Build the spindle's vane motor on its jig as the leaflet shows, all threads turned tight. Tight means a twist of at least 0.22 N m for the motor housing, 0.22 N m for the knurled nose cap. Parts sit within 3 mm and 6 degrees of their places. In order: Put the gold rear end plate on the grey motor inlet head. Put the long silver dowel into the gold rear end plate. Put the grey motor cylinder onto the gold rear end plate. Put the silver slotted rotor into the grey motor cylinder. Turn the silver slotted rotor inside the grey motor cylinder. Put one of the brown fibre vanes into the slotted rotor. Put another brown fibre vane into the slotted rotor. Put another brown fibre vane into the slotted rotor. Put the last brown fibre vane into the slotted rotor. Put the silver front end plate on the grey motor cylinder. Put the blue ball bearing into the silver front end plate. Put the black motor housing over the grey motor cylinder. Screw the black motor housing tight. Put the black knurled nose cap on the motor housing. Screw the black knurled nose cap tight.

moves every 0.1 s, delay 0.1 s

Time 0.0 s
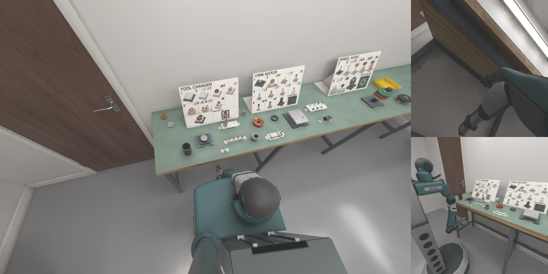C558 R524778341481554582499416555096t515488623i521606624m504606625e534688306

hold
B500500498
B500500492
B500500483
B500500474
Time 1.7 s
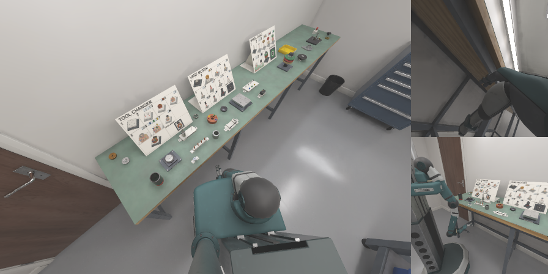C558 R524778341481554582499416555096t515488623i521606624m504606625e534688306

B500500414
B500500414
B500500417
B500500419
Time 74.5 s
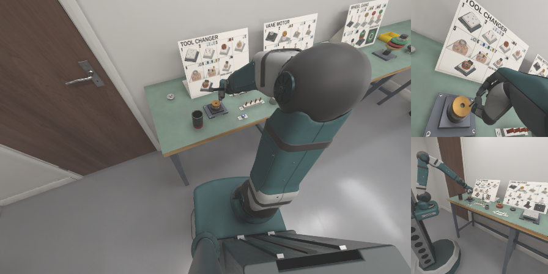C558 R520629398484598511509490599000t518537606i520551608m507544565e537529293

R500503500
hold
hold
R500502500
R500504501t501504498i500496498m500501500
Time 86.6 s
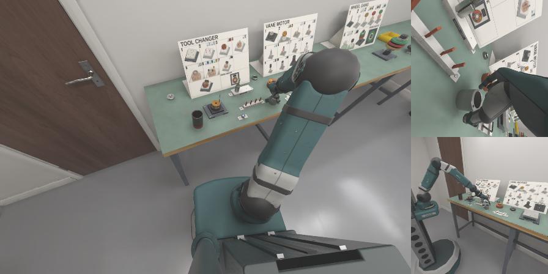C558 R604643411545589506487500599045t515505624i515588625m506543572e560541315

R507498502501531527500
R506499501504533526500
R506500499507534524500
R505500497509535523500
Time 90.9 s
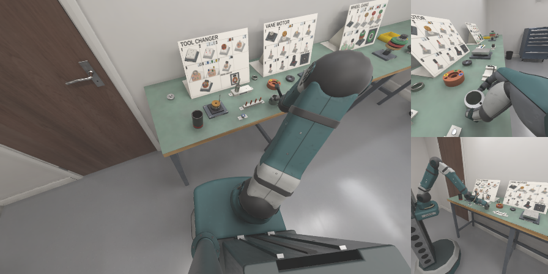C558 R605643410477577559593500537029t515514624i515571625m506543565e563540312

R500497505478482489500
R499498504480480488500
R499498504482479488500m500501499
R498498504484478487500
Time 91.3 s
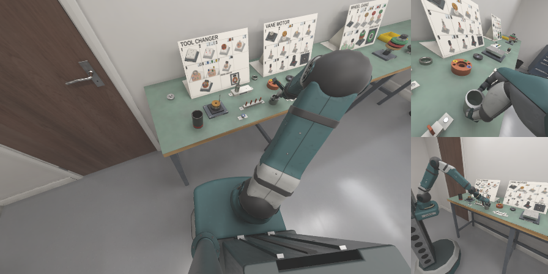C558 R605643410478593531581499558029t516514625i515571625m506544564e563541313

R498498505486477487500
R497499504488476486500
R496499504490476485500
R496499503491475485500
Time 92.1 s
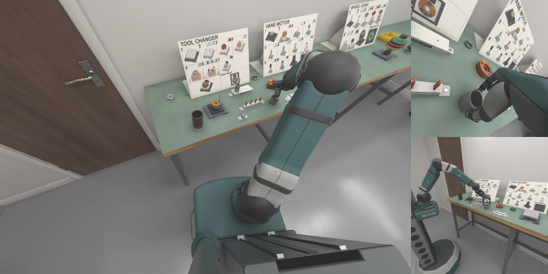C558 R604643411514599497525500597029t515514624i515571625m506544563e562543316

R495500500498476481500
R495501499500477480500
R496501498501480481500t501509499i501491498
R497501498501488488500t500503500i500497500
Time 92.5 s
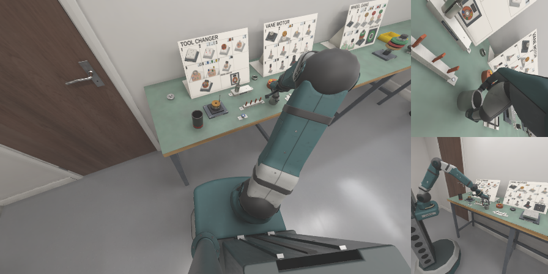C558 R603643411541591504491500600029t515514624i515571625m506544563e560541315

Rt500499500i500501500
R500500500500499499500t500497500i500503500
Rt500495500i501505500
Rt499488500i500516500m500499505
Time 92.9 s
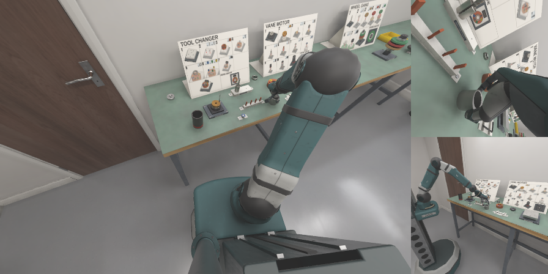C558 R603643411548588508484500599034t515510625i515575626m506544563e559541315

Rt500493500i500513500m500500506
Rt500499500m500500507
R500500500500502502500m500500506
R502499501499511511500m500500505
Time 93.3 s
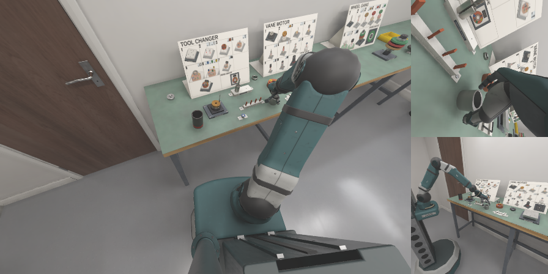C558 R603643411547588507485500599046t515505625i515587626m506544571e559541315

R504498502499521520500m500500503
R506498502500527524500
R506499501502530524500
R505500500505531522500
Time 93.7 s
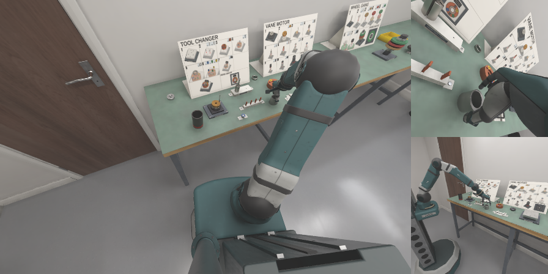C558 R604643411517598497520500598045t515506625i515588626m506544574e561543316

R505500498507531521500
R505500497510531520500
R504500496511530518500
R503500497510524514500
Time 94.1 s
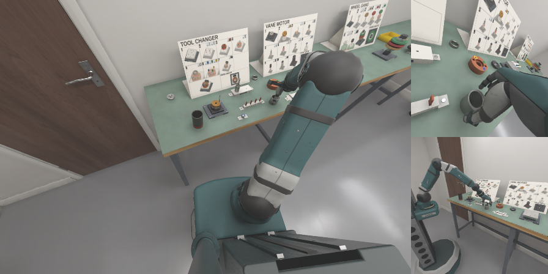C558 R605643411489599509561500580045t515506625i515588626m506544574e563542315

R502500497508517510500
R502500499505509505500
hold
hold
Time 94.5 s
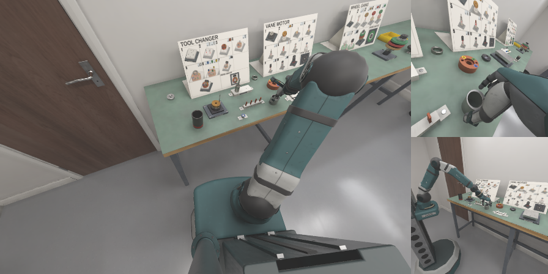C558 R605642410482597519573500569045t515506625i515588626m506544574e563542314

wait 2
R500501499
R500501499501501501500t500503500i500496500
hold
Rt500503500i500496500
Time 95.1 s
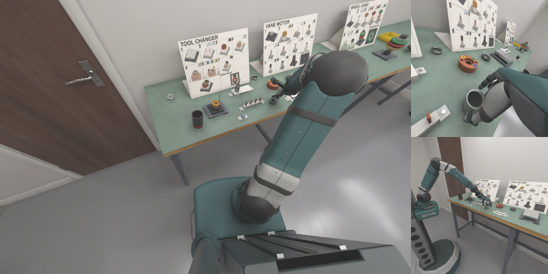C558 R605643410482596520573500568042t515508625i515585626m506544574e563542314

R500500500500500500500t500503500i500496500
Ri500496500
Rt500503500i500495500
Rt500503500i500495500
Rt500503500i500495500
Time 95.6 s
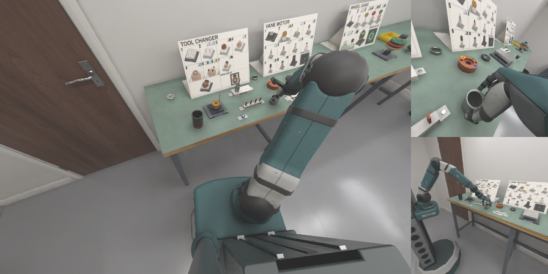C558 R605643410482596520573500568036t515510625i515580626m506544574e563542314

Rt500503500i500495500
Rt500499500i500494500
Ri500494500
Rt500501500i500498500
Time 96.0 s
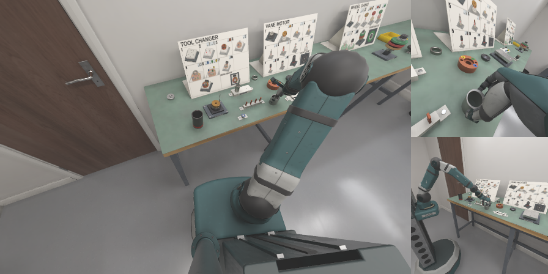C558 R605643410482596520573500568031t515512625i515574626m506544574e563542314

Rt500506500i500495499
Rt501511499i501491498m500500497
Rt501513498i501488497
Rm500500497
Rt500513498i501487497m500500497
Rm500500497
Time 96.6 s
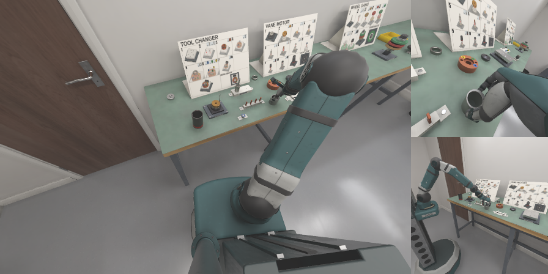C558 R605643410482596520573500568029t515513624i515571625m506544570e563542314

Rt501513499m500500497
R500499500499499499500
R500499501496493496500m500500497
R499499502493487492500
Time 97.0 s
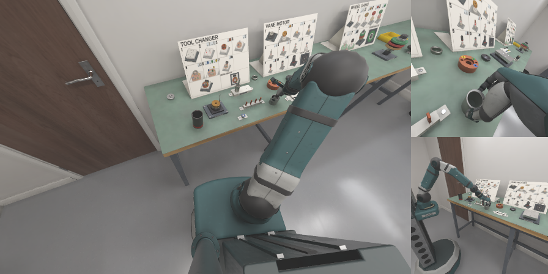C558 R605643410483597517571500571029t515513624i515571625m506544567e563542314

R498499503492483490500m500500497
R498499502493484491500
R499499501498495497500
R501500499503507504500t499513498m500501499
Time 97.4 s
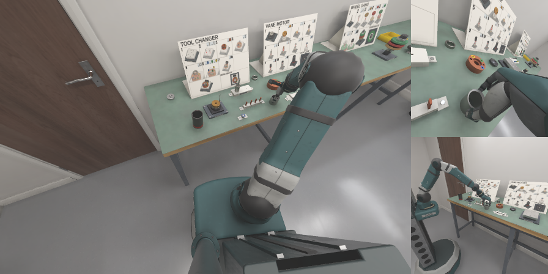C558 R605643410491599506557500582029t516513625i515571625m506544564e563543316

R501500498505512507500
R501500498505511506500
R501500499503506504500
hold
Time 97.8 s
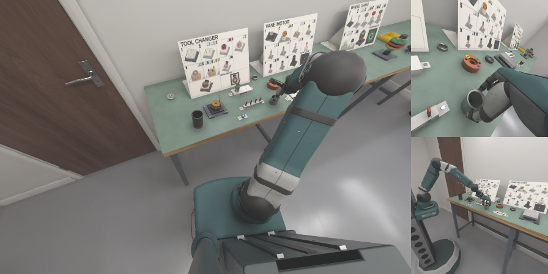C558 R605643410485598514568500574029t514513624i515571625m506545563e563542315

hold
R500499500500500500500
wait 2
R500490499
R499478499
R492464498500499500500
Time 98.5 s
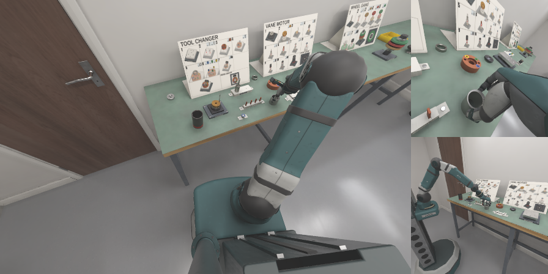C558 R605642410485598514568500574029t514513624i515571625m506545563e563542314

R482455497500497500500
R470455496500495500500
R462461494500494500500
R455469493500493500500
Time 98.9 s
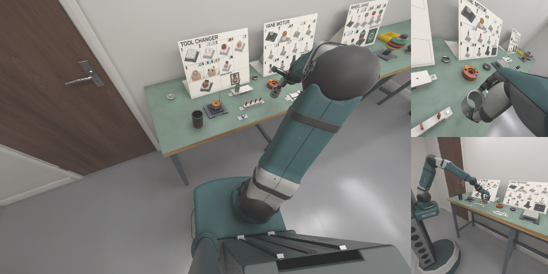C558 R598625409484598514565500576029t514513624i515571625m506545563e557535306

R452473493500492500500
R450477493500491500500
R448480493499491500500
R446483493499490501500
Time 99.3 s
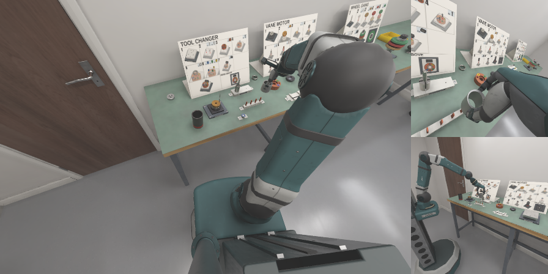C558 R577613406483598512554499584029t514513624i515571625m506545563e547529294

R445485492499490501500
R445486492500489500500
R444488492500489500500
R444490492500489501500
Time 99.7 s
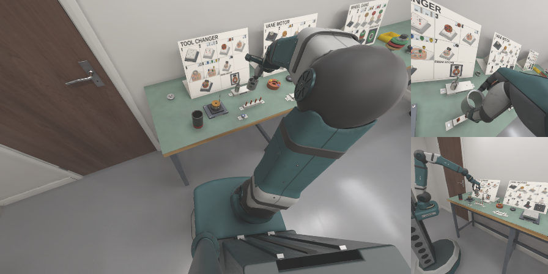C558 R555607402482598509541500591029t514513624i515571625m506545563e542527287

R443493492500489501500
R442496491500488500500
R443499491500488500500
R444506491499488500500
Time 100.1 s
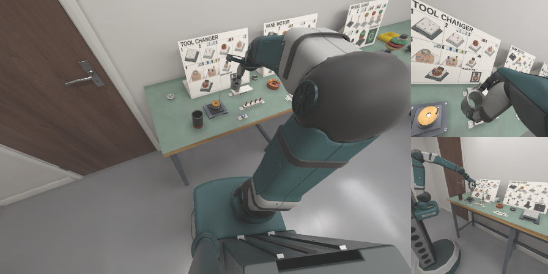C558 R536605399480598506528499596029t514513624i515571625m506545563e540526283

R449514493499489501500
R466519496500493501500
R484520498
R494513499
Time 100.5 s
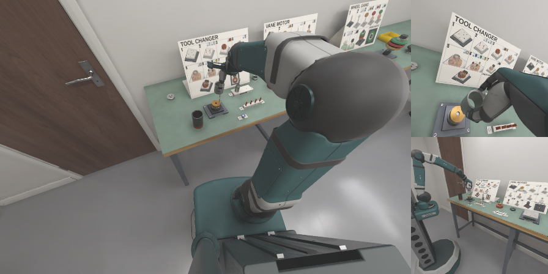C558 R517611396480598503514500599029t514513624i515571625m506545563e538527285

hold
hold
hold
hold
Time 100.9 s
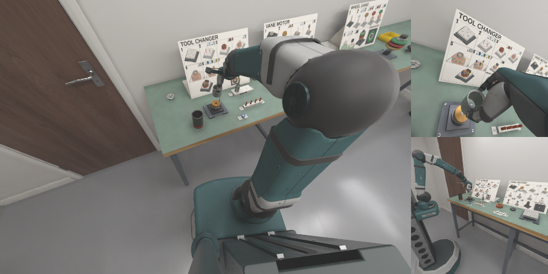C558 R516613396479598503513500599029t514513624i515571625m506545563e538527285

hold
Rt502513499
hold
hold
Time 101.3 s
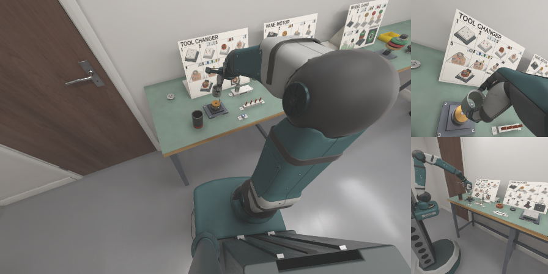C558 R516613396479598503513500599029t515513624i515571625m506545563e538527285

R501502499500499499500
R501504499
hold
R500500500
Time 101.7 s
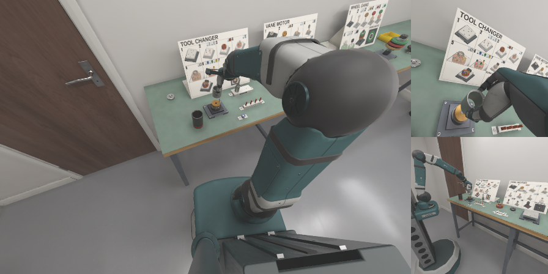C558 R516614396480598503513500599029t515513624i515571625m506545563e538527286

R500501500
R500503500
R500505500
R500506500
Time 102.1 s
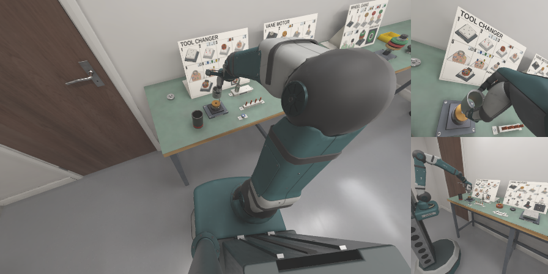C558 R516615396480598503513500599029t515513624i515571625m506545563e538527286

R500507500
R500508500
R500510500t500513498
R500511499
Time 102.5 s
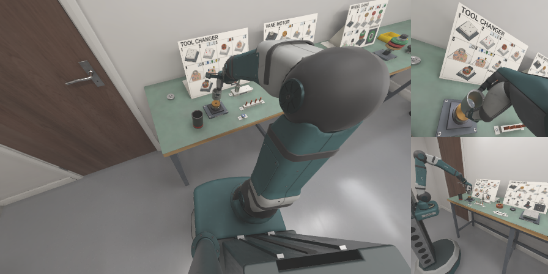C558 R516619396480598503513500599029t515513624i515571625m506545563e537527288

R500512499
R500512500
R500513500
R500512500
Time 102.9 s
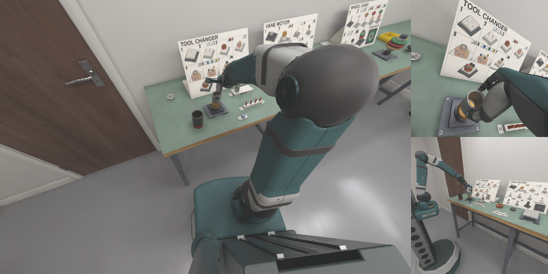C558 R516624396480598503512500599029t515513624i515571625m506545563e537528291

R501510500
R501506500
hold
R500500499
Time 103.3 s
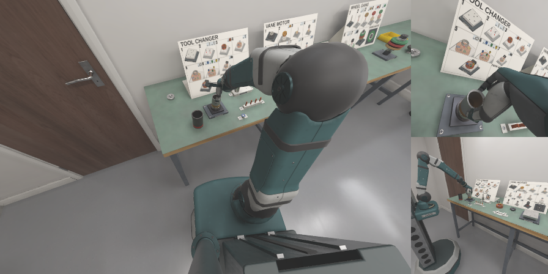C558 R516628396480598503513500599029t515513624i515571625m506545563e537529293

hold
hold
R500500500t500510499i502491498
Rt500503500i501497500
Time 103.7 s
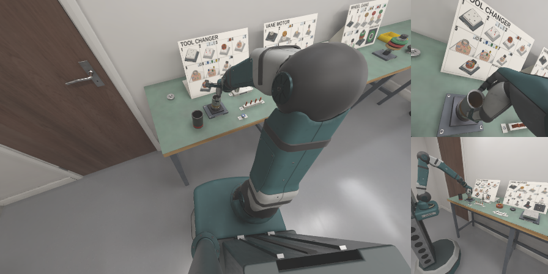C558 R516628396480598503512500599029t515514624i515571625m506545563e537529293

Rt500499500i500501500
Rt500497500i499503500
Rt500495500i499505500
Rt500488500i500516500m500499505
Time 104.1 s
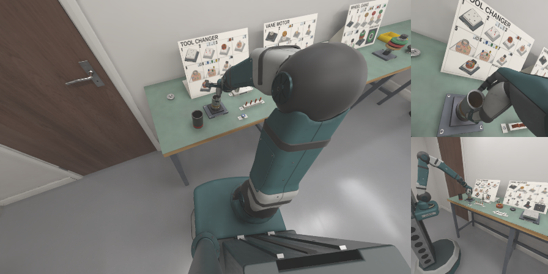C558 R516628396480598503513500599034t514510624i514575625m506545563e537529293

Rt501493500i501513500m500498507
Rt501499500m500499507
Rm500500506
hold
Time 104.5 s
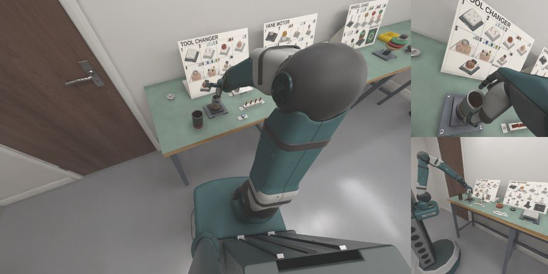C558 R516628396480598503513500599045t515505624i515588625m506543571e537529293

R500498500m500500503
R500487500
R500476500
R500480500
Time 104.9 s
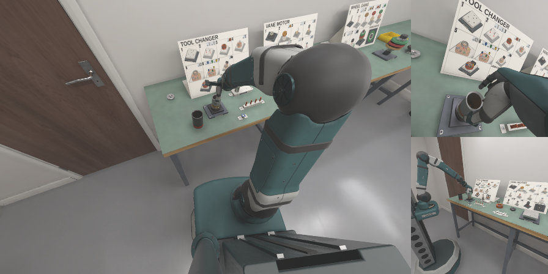C558 R516623396480598503513500599045t515506624i515588625m506543574e537528290

R500492500
hold
hold
hold
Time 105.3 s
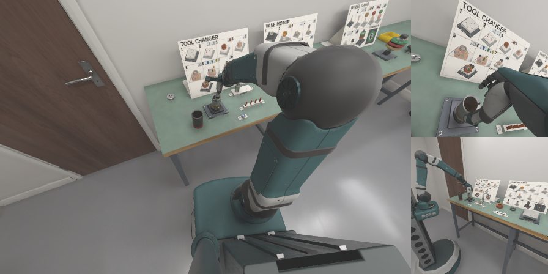C558 R516621396480598503513500599045t515506624i515588625m506543574e537528289

Ri500501500m500500501
Rt500496501i502505501m499501512
Rt500490500i505512500m498511531
Rt500485499i506512500m499539546
Rt500487498i506511498m501559536
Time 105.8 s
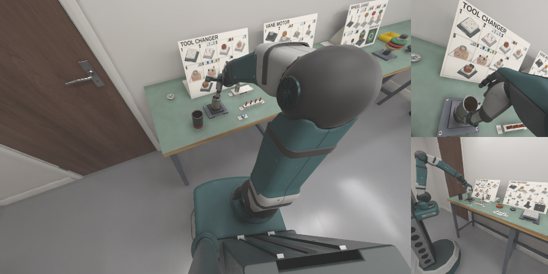C558 R516621396480598503512500599059t515499625i519597626m505548599e537528289

Ri504506498m502544516
Rm502525501
Ri501502500m501511500
hold
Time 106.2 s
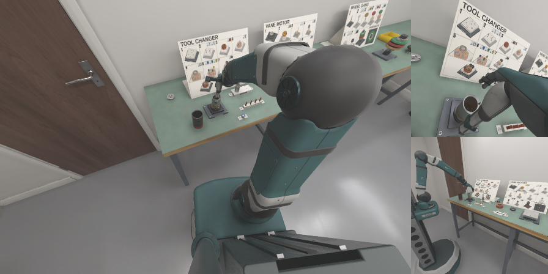C558 R516621396480598503512500599096t515488623i524605624m506600625e537528289

R501499500t500506501i500496501m500495500
R508488508500500498500t500516501i500484501m500488499
R518474518500500497500t500515501m500489500
R527472528499500495500t500512500i500488500m500488500
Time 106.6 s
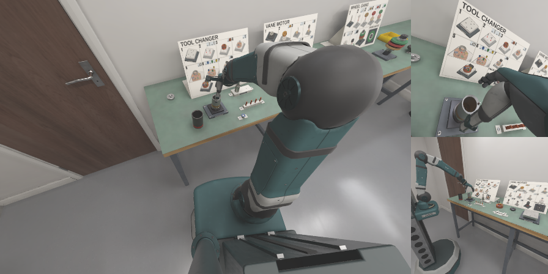C558 R518618398481598503512500599081t515499625i524594626m507597625e538528290

R533479534499500494500t500512500i500488500m500488500
R536487538499500494500t500513500i500487500m500488500
R538492538500500494500t500512500i500488500m500488500
R538497538500499494500t500510500i500488500m500488500
